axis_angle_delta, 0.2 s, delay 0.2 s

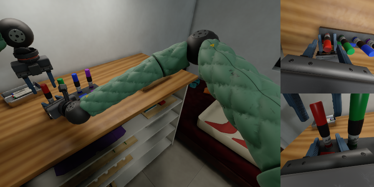R 607 399 55, 52 83 -18, 85 -53 0, 50. L 606 397 131, 0 0 -100, 65 -76 0, 60. Base. Camera 148 5 436, 80 -1 -59, -1 -100 0

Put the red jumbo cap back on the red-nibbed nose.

right position: -1.7 -2.7 0.6
left position: 0.0 0.0 3.3
base: 0.0 0.0 0.0
